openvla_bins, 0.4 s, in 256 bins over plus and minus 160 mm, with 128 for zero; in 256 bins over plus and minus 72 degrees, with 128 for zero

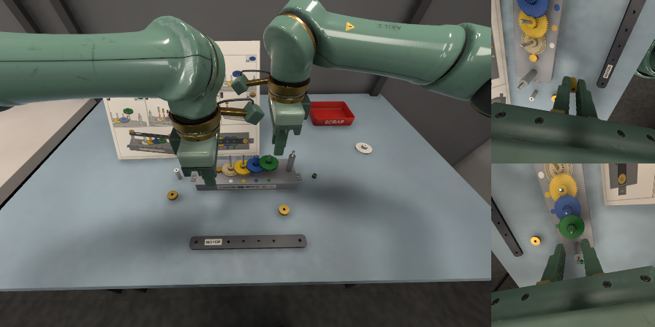R 73 -43 423, 1 66 75, -2 -75 66, 27. L -69 26 369, 0 65 76, 2 76 -65, 11. Base. Head -8 49. Camera 414, 0 -66 -75

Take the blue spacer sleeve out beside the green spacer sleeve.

96 146 147 128 128 128 62 119 174 162 128 128 128 0 128 128 128 128 128
